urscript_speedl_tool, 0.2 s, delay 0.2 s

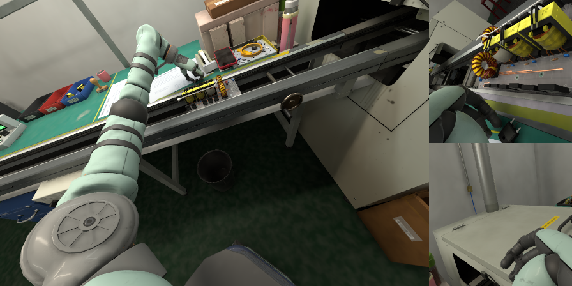R 359 -23 228, -44 55 72, 82 -8 56, 17, tips 14 19 90, 14 60 91, 5 37 63. L -161 311 556, 8 98 19, -94 2 33, 12, tips 15 -22 91, 14 -56 92, 5 -37 62. Camera 1101, -22 79 57, 96 27 0

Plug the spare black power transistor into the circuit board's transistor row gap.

speedl(in_tool([0.000, 0.000, 0.000, 0.00, 0.00, 0.00]), a=5) # right
rq_move(202) # right
set_thumb([0.000, 0.000, 0.000]) # right
set_index([0.000, 0.000, 0.000]) # right
set_middle([0.000, 0.000, 0.000]) # right
speedl(in_tool([-0.005, 0.012, 0.002, 0.00, 0.00, 0.00]), a=5) # left
rq_move(241) # left
set_thumb([0.000, -0.012, 0.000]) # left
set_index([0.003, 0.012, 0.000]) # left
set_middle([0.000, 0.000, 0.000]) # left
